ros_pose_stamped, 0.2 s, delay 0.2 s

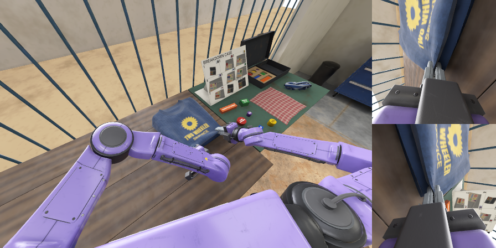R 468 -302 60, 72 28 -64, 59 24 77, 7. L 391 -107 61, 72 28 -64, -60 -23 -77, 8. Base. Head -15 52. Camera 123 -20 637, 59 -16 -79, -26 -97 0
right_pose: {position: {x: 0.4681, y: -0.3023, z: 0.0604}, orientation: {x: 0.508, y: 0.749, z: 0.351, w: 0.239}}
right_gripper: {position: 0.0068}
left_pose: {position: {x: 0.3910, y: -0.1074, z: 0.0610}, orientation: {x: -0.748, y: 0.511, z: -0.239, w: 0.350}}
left_gripper: {position: 0.0082}
base: {forward: 0.0000, left: 0.0000, turn_left: 0.000}
head: {pan: -0.264, tilt: 0.907}

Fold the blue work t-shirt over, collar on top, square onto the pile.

right_pose: {position: {x: 0.4662, y: -0.3025, z: 0.0595}, orientation: {x: 0.508, y: 0.750, z: 0.350, w: 0.239}}
right_gripper: {position: 0.0061}
left_pose: {position: {x: 0.3898, y: -0.1078, z: 0.0603}, orientation: {x: -0.748, y: 0.512, z: -0.239, w: 0.350}}
base: {forward: -0.0002, left: 0.0000, turn_left: 0.000}
head: {pan: -0.265, tilt: 0.907}
